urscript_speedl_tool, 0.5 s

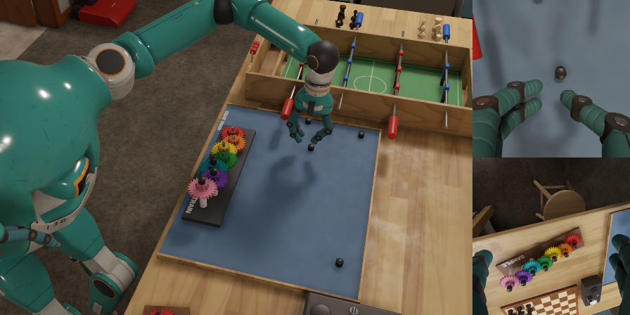R -331 701 455, 26 96 11, 37 -20 91, 126, tips 0 -75 146, 12 74 147, -12 74 147. L 179 885 991, -4 100 1, 94 5 -34, 19, tips 0 19 146, 12 -17 147, -12 -18 147. Base. Camera 952, 0 70 72, 100 0 0

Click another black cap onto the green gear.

speedl(in_tool([0.000, 0.000, 0.000, 0.00, 0.00, 0.00]), a=5) # right
rq_move(0) # right
set_thumb([0.000, 0.000, 0.000]) # right
set_index([0.000, 0.000, 0.000]) # right
set_middle([0.000, 0.000, 0.000]) # right
speedl(in_tool([0.027, 0.024, 0.021, 0.00, 0.00, 0.02]), a=5) # left
rq_move(216) # left
set_thumb([0.000, 0.000, 0.000]) # left
set_index([0.000, 0.000, 0.000]) # left
set_middle([0.000, 0.000, 0.000]) # left
set_base([0.000, 0.000, 0.000])
